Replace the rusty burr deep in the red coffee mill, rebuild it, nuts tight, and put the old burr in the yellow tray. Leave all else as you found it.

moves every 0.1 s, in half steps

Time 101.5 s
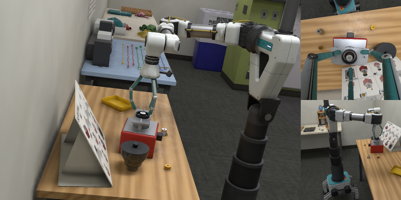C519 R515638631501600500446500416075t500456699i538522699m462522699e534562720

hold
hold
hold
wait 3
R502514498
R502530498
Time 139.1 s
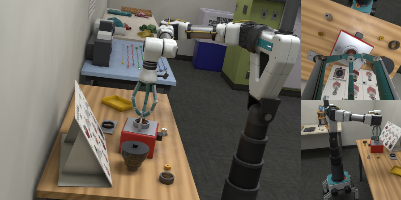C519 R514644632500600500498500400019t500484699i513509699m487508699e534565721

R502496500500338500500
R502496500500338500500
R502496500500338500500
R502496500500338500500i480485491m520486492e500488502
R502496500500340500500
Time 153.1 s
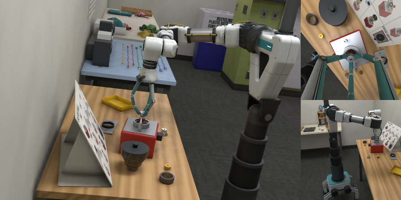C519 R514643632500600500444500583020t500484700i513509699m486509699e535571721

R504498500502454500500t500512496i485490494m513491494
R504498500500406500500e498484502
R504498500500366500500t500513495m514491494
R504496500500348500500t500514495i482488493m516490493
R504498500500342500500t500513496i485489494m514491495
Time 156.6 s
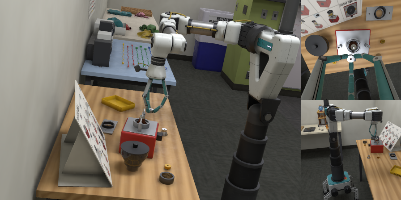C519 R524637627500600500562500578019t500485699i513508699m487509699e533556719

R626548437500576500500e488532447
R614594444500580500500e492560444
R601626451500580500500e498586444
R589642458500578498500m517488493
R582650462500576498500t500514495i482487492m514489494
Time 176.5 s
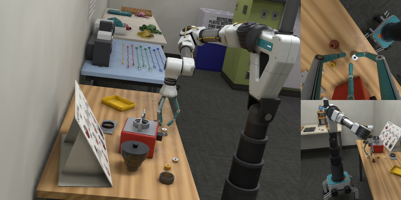C519 R542673680500600501544501410038t500475699i522512700m478512699e566576766

R518500469
hold
hold
hold
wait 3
R502518500
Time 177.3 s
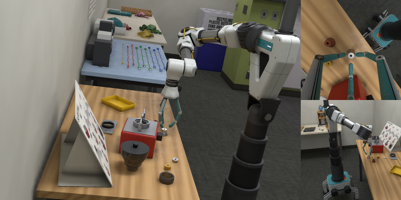C519 R544673678500600500544500410038t500475699i522512700m478512699e563577763

R504534500
R504544500
R504538500
R502524498
hold
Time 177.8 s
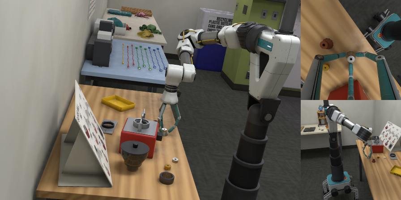C519 R544680678500600501544500410038t500475699i522512700m478512699e564580762

R502502498
hold
hold
Rt500505500i495497500m504498500
hold
Rt500505500i495497500m504498500
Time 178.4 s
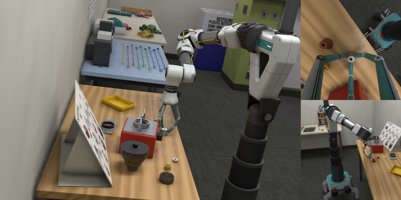C519 R544680678500600500544500410029t500479699i517510700m482511699e564580762

Rt500505500i495497500m504498500
Rt500505500i495497500m503498500
Rt500505500i499499500m504498500
Rt500501500m504498500
Rt500504499i493496498m504497499
Rt500510496i485491494m511493495
Rt500512495i482490493m514492494
R500486496t500512496
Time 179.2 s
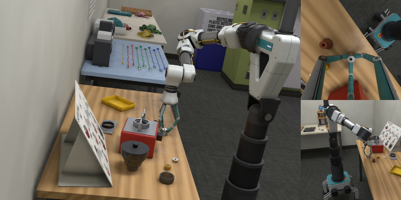C519 R544680678500600500544500410019t500485699i514508700m486508699e564580762

R497464490i484490494
R488430477
R477396458t500510497
R466370442t500511496i483489493m515493494
R459354431t500513496i481488492m517492494
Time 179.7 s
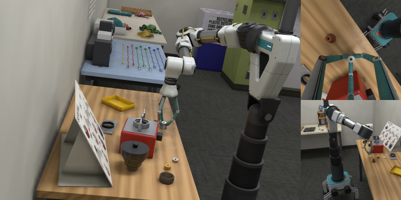C519 R541667673500600500544500410019t500485699i514508700m486508699e560577760

R457346427t500515495i479487491m519490493e441446454
R457344425i478487490m519490492e438440446
R452346421t500515495e435436436
R448354411e435440426
R439386398e431454405
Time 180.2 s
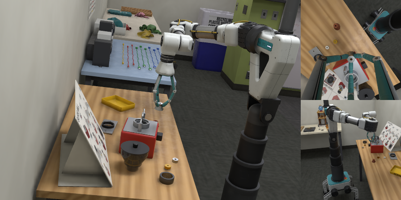C519 R531638658500600500544500410018t500485699i514508700m486508699e547566748

R428436383e432474387
R425486379
R430520387
R445532410
R463530436
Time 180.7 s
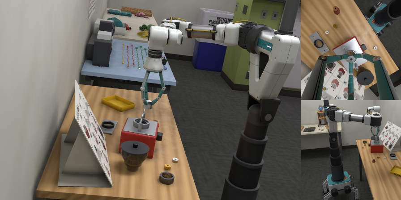C519 R517633637501600501544500410018t500485699i514508699m486508699e536564725

R479520461
R490510479
hold
hold
hold
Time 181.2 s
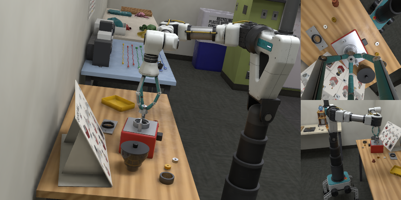C519 R514636632500600501544500410018t500485699i514508699m486508699e534566721

R502496500
Rm520491492
hold
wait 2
R502502500
R502508500
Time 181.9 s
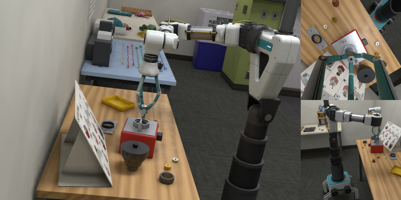C519 R514637632500600500544500410018t500485699i514508700m487508699e534566721

R502514500
R502516500
hold
R504506498
hold
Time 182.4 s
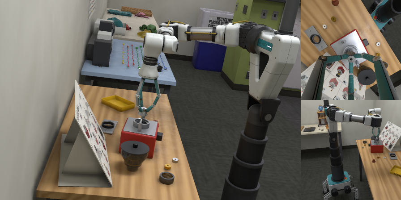C519 R514639632500600501544500410018t500485699i514508700m487508699e535568721

hold
hold
R502514498
R502530500
R502548500
R502552500
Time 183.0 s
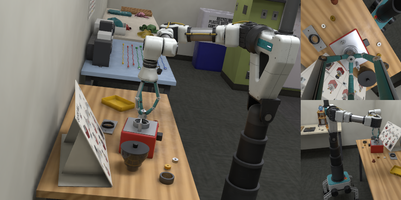C519 R514643632500600500544500410018t500485699i514508700m487508699e535570721

R504548500
R504536498
hold
hold
hold
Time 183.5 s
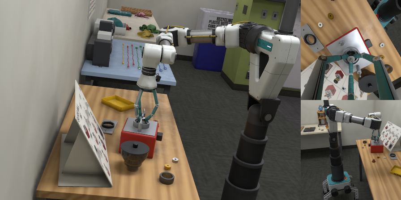C519 R514651632500600500544500410018t500485699i514508699m487508699e536573721

hold
Rt500511496i484490493m515493494
Rt500504499i494497498m505498498
Rt500499500i501500500m499500500
Rt500499500i501501500m499501500
Rt500499500i502501500m499501500
Rt500498500i502501500m499501500
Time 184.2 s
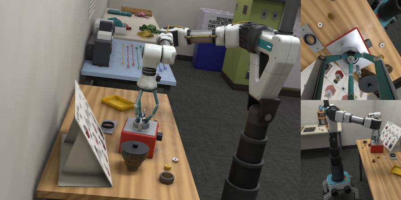C519 R514651632500600500544500410023t500483699i516509700m484509699e536574721

Rt500494500i505503500m496503500
Rt500492500i506503500m494503500
Rt500495500
hold
R502494500i500501500m500500501
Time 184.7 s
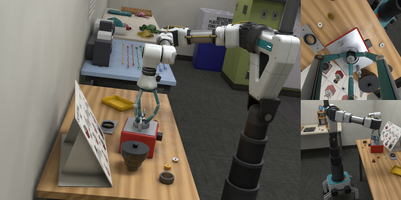C519 R514651632500600500544500410037t500475699i522512700m478512699e536573721

R502476500i499500500
R500454502
R497430514
R492418535e505454538
R481418572
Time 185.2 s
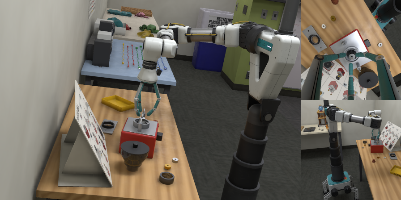C519 R514642634500600500544500410037t500475699i521512700m479512700e535569723

R471432606
R467464629
R465504635
R469552625
R472590608
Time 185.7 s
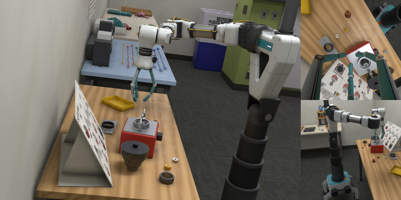C519 R507637657500600500544500410037t500475699i521512700m479512700e543565741

R475618596e544536559
R476630588e539538547
R478634582e537538539
R481630578
R485616569
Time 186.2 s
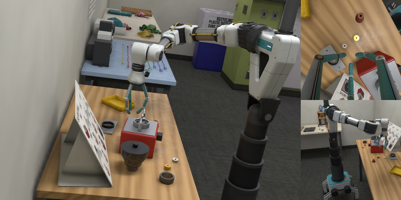C519 R502662674501600500544500410037t500475699i521512700m479512700e550573750

R488598557
R491572541
R496548526
R499526514
hold
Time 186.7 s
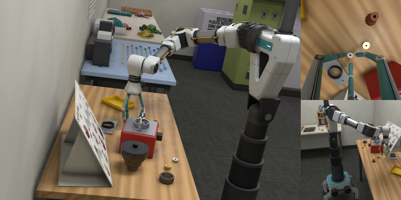C519 R500676683501600500544500410037t500475699i521512700m479512700e553577752

hold
hold
hold
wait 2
R500516498
R500532498
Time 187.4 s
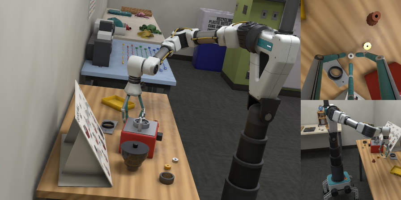C519 R499678683500600500544500410037t500475699i521512700m479512700e553578752

R500542498
R502536498
R502522498
R502510498
hold
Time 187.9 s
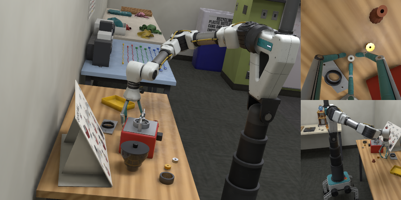C519 R499684683500600500544500410037t500475699i521512700m479512700e553581751

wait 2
Rt500504501i495497500m505497500
hold
Rt500505500i495497500m505497500
Rt500506500i495497500m505497500
Rt500506500i495497500m505497500
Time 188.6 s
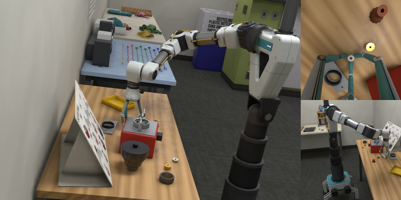C519 R499684683500600500544500410023t500481700i515509700m484509700e553581750

Rt500505500i495497500m505497500
Rt500502499i498499499m502499499
Rt500507497i492495496m509495496
Rt500512496i485491494m515491494
Rt500515495i482489493m518489493
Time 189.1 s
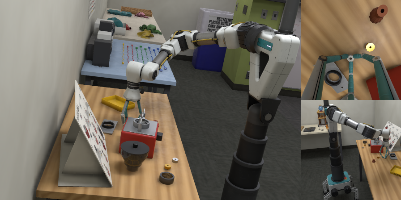C519 R499684683500600500544500410017t500485699i512508699m487508699e553581750

R504486496t500514495
R505464490i484490493
R508430475
R513396455i484489493e486462499
R518370437e479454493
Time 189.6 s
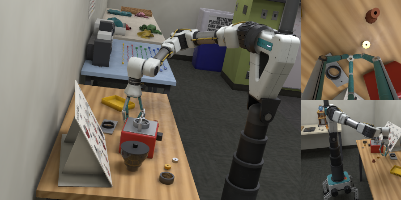C519 R500676680500600500544500410016t500485699i511508699m488508699e552578751

R523356426e473450484
R526348420e470450478
R526346418e468452470
R528348412e463450461
R531356404e458450447
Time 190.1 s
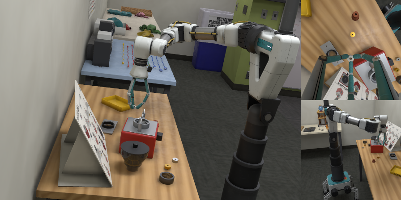C519 R504648665500600500544500410016t500485699i512508699m488508699e546569746

R536386387
R541436369
R543486365
R539522373
R531532398
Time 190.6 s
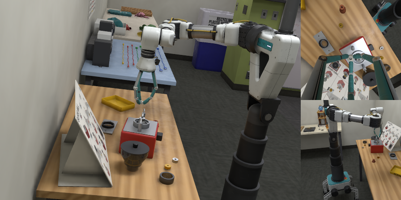C519 R511636641500600501544501410016t500485699i511508699m488508699e537566729

R525530428
R517520457
R508510477
hold
hold
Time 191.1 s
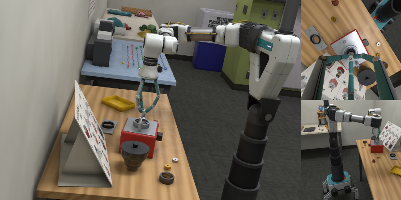C519 R514640632500600501544501410016t500485699i511508699m488508699e535569721

Ri484488493m516488493
hold
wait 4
R504504500
R506512500
R506518500
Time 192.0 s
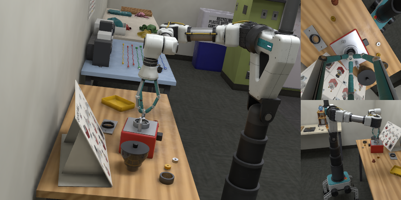C519 R514641632500600500544500410016t500485699i512507699m487507699e535569721

R504518500
Re500500502
hold
hold
hold
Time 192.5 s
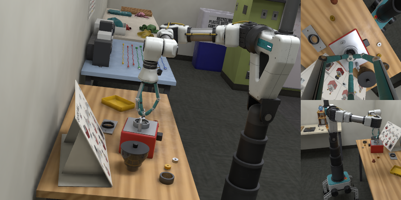C519 R515643632500600501544500410016t500485699i512507699m487507699e535570721

Rt500513496i485487493
hold
R502500498
R502510500
R502518500
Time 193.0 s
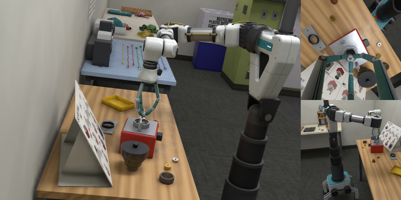C519 R515644632500600500544500410016t500485699i512507699m488507699e535570721

R504522500
R502518500
R502512500
hold
hold
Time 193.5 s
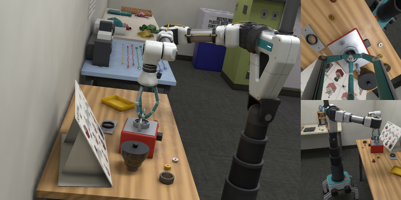C519 R515647632500600500544500410016t500485699i512507699m488507699e535571721

hold
R502498500t500507498i492494497m508494497
Rt500499500i500500501m500500501
Ri501500500m499500500
Rt500498500i501500500m499500500
Rt500498500i502500499m499500499
Rt500497500i502501500m498501500
Rt500494500i508504500m493504500
R504496498i506504500
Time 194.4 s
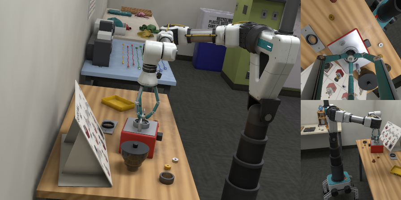C519 R515647632500600501544500410027t500479699i517509700m483510700e535572721

Rm496502500
R504492498t500498500i502501500m498501500
R502476498
R508456495500498500500
R533442482500484500500
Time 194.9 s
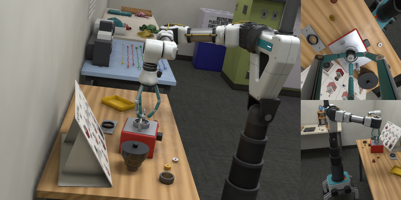C519 R515645632500600500544500410038t500475699i522512699m478513700e535570721

R568440465500466500500
R603456449500446500500
R622478439500434500500
R620526439500424500500
R608572446500422500500e497538452
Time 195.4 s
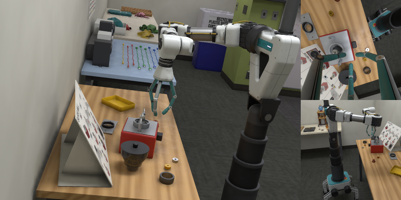C519 R532638623500600500571500430038t500475699i522512699m478513700e533568715

R595610453500422498500
R583626460500424500500
R578634464500426500500
R574632467500428500500
R564618469500436500500
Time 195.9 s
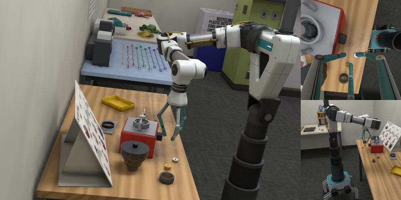C519 R548662616500600501597500474038t500475699i522512700m478513700e534580705

R552598474498446500500
R539572481498462500500
R527550488498474500500
hold
hold
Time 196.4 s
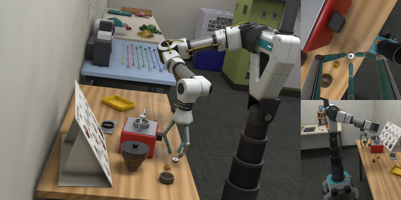C519 R556676612500600500600500501038t500475699i522512699m478513700e536588700

R504502498
hold
hold
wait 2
R502516498
R500534496
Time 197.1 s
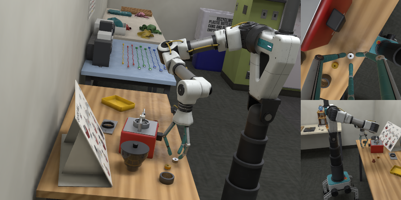C519 R556678612500600500600500501038t500475699i522512700m478513700e536588700

R500542496
R500538498
R502524498
hold
hold
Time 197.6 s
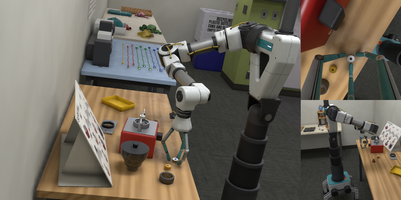C519 R556684612500600500600500501038t500475699i522512700m478513700e538592699

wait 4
R500500500
hold
Rm500499500
hold
Rm500499500
Ri501500500
hold
Rt500502500i498499500m502498500
Rt500504500i496498500m504497500
Rt500504500
Rt500504500i496498500m504498500
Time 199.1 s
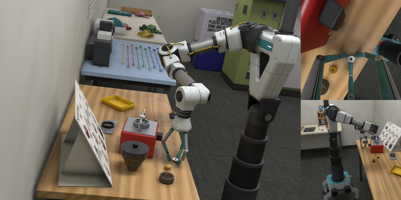C519 R555684612500600500600500501030t500479699i518511699m481511699e538592699

Rt500504500i496498500m504498500
Rt500504500i496498500m504498500
Rt500504500i496498500m504498500
Rt500504500i496497500m504498500
Rt500502499i496498499m504498499
Rt500508497i488493496m512493496
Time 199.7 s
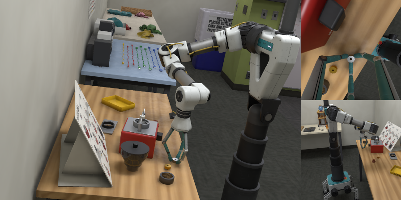C519 R555684612500600500600500501023t500484700i515509700m484509700e538592699

Rt500514495i481489492m519489492
Rt500516494i479488491m521488491
R502494500i480488492m520488492
R496474500500494500500i481488492m519488492
R488448505500486500500
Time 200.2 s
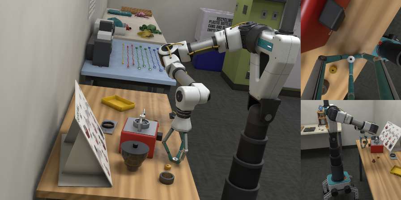C519 R555683612500600500600500502019t500485698i514509699m486509699e538591700

R469410514500466500500t500514495
R454380523500448500500
R438358530500432500500
R430346533500424500500
R422346538502420500500
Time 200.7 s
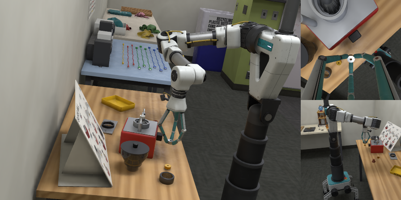C519 R546662616500600500594500534019t500485698i514509699m486509699e533575706

R413352542502416500500e492384555
R397376551502414500500
R382404558502414500500
R380442561502424500500
R390472554500434500500
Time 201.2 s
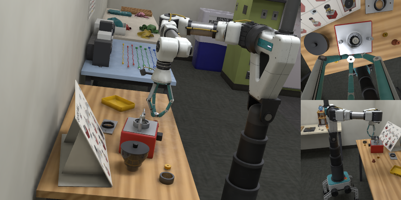C519 R525639626500600500561500579019t500485698i514509699m486509699e533557717

R421496540500450500500
R450508526500466500500
R477510512
R490506505502490502500
R498502500500496502500
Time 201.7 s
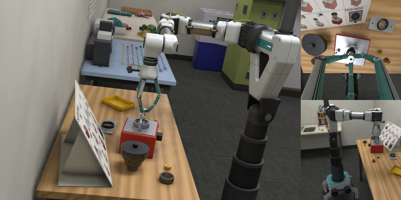C519 R514640632501600500541500591019t500485698i514509699m486509699e534557721

Ri481487492m518487492
hold
hold
hold
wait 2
R504504500
